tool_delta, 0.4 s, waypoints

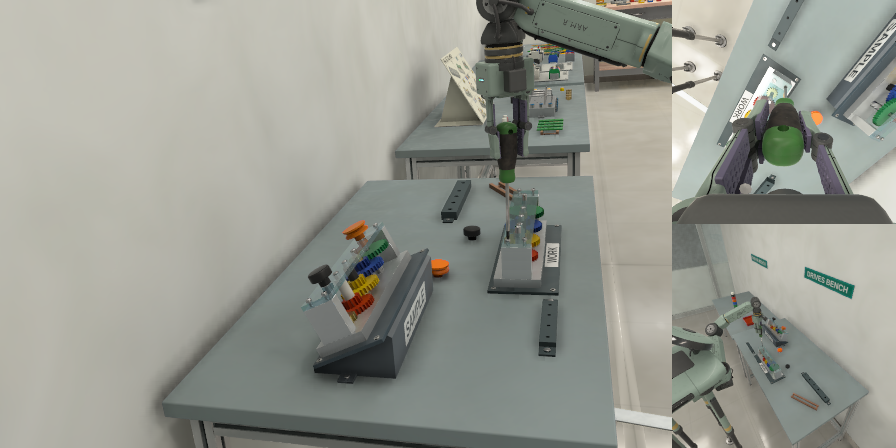R 269 294 1196, 0 100 0, -97 0 -25, 33. Base. Camera 568, -4 32 95, 99 11 0

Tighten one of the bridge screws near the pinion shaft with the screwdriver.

R497497500500500394468 B500500500
